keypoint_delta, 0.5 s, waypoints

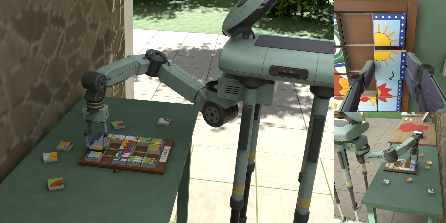R -252 781 1451, 0 100 0, -99 0 17, 49. Base. Camera 1676, 1 41 91, 100 -2 0

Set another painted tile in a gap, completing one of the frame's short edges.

R501513499491500502510500498 B500500500
